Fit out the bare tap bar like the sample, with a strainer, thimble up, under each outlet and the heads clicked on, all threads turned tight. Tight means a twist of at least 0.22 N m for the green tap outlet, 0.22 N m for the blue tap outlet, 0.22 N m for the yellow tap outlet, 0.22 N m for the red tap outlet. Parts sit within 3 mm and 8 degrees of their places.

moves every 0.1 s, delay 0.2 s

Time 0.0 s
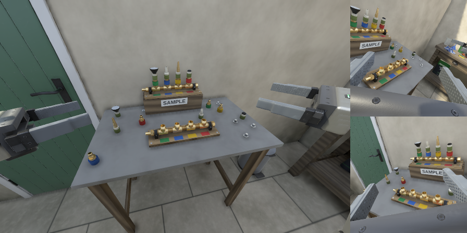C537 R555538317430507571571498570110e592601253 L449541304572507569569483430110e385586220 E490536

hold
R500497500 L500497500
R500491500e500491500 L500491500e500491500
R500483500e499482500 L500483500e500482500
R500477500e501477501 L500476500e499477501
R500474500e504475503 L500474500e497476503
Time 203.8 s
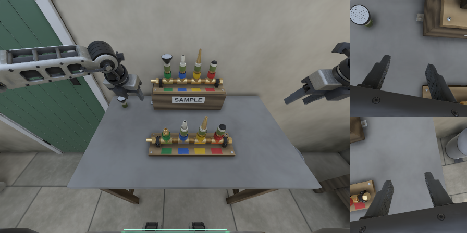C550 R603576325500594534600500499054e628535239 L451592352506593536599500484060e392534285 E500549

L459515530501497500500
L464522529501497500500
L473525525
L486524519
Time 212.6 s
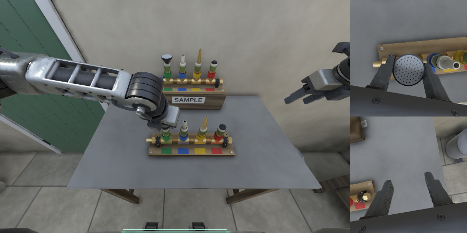C550 R603576325500594534600500499054e628535239 L491592314511593535595500468075e413532299 E500549

L498499500
L495489496
L490477493
L476473495500498500500
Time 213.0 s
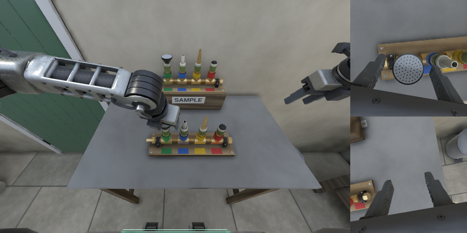C550 R603576325500594534600500499054e628535239 L490590313511593534595500468075e412531298 E500549

L461475499500496500500
L452484504500495500500
L448492509499494501500e458497466
L447496511499493501500e461499463
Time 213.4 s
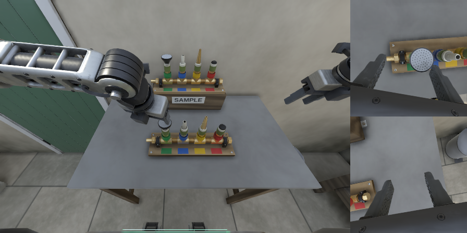C550 R603576325500594534600500499054e628535239 L478580313510593535596500472075e398527289 E500549

L447497511499492500500
L447497511500492500500
L447497511500492500500
L447497511499492501500
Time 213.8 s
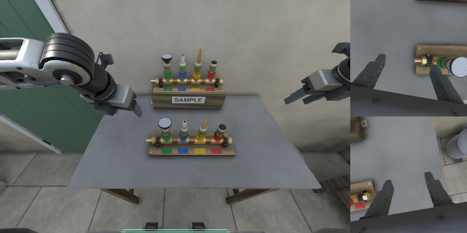C550 R603576325500594534600500499054e628535239 L455578317506593535598500483075e381528272 E500549

L447497511499492501500
L448497511499493500500
L449497511500494500500
L456498510500496501500
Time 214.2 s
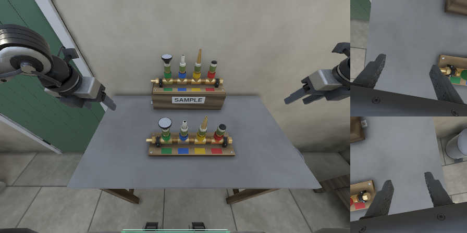C550 R603576325500594534600500499054e628535239 L429577323502594534600500495075e373531257 E500549

L467498507
L482499504500499500500
hold
hold
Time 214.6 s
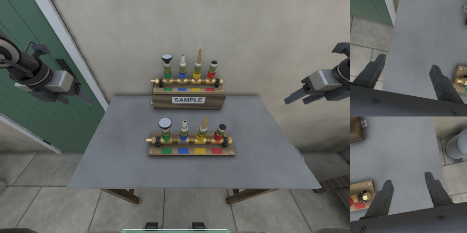C550 R603576325500594534600500499054e628535239 L414576326501594534600500499075e371532250 E500549

hold
hold
hold
L501500500
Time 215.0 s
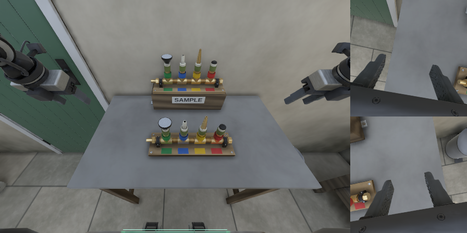C550 R603576325500594534600500499054e628535239 L414576326500594534600500499075e371532250 E500549

hold
hold
hold
hold
hold
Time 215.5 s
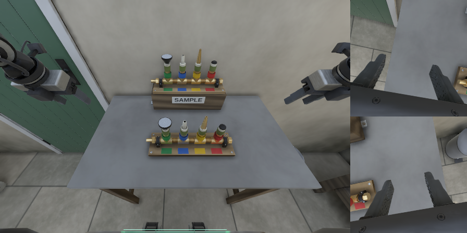C550 R603576325500594534600500499054e628535239 L414576326500594534600500499075e371532250 E500549

hold
hold
hold
hold
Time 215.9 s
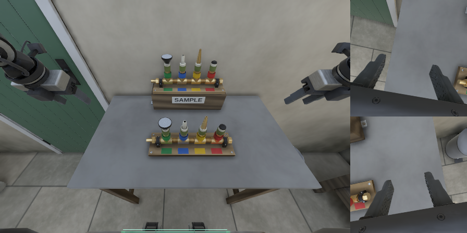C550 R603576325500594534600500499054e628535239 L414576326500594534600500499075e371532250 E500549

hold
hold
hold
hold
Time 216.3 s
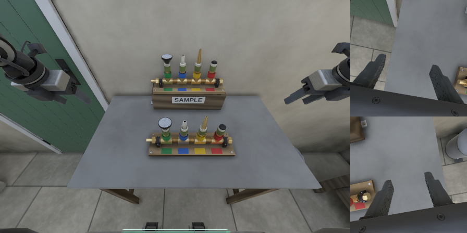C550 R603576325500594534600500499054e628535239 L414576326500594534600500499075e371532250 E500549

done
